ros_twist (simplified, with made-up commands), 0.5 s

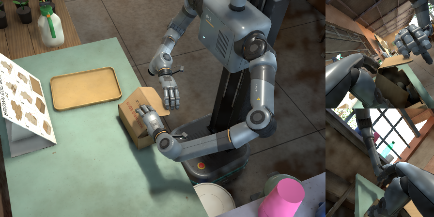R 379 85 909, 24 61 -75, 25 71 66, 64, tips 17 6 124, 27 87 124, 6 87 125, -16 87 121. L 511 108 910, -6 -65 -75, -4 76 -65, 88, tips 17 5 124, 28 -99 125, 6 -100 125, -17 -99 121. Base. Camera 962 914 2080, -35 -54 -76, -87 49 4

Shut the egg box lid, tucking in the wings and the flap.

right_twist: {linear: {x: 0.001, y: 0.001, z: -0.002}, angular: {x: 0.00, y: 0.00, z: 0.00}}
right_gripper: {position: 0.064}
right_thumb: {thumb_x: 0.000, thumb_y: 0.000, thumb_z: 0.000}
right_index: {index_x: 0.000, index_y: 0.000, index_z: 0.000}
right_middle: {middle_x: 0.000, middle_y: 0.000, middle_z: 0.000}
right_ring: {ring_x: 0.000, ring_y: 0.000, ring_z: 0.000}
left_twist: {linear: {x: 0.000, y: 0.000, z: 0.000}, angular: {x: 0.00, y: 0.00, z: 0.00}}
left_gripper: {position: 0.084}
left_thumb: {thumb_x: 0.000, thumb_y: 0.000, thumb_z: 0.000}
left_index: {index_x: 0.000, index_y: 0.000, index_z: 0.000}
left_middle: {middle_x: 0.000, middle_y: 0.000, middle_z: 0.000}
left_ring: {ring_x: 0.000, ring_y: 0.000, ring_z: 0.000}
cmd_vel: {linear: {x: 0.000, y: 0.000}, angular: {z: 0.000}}
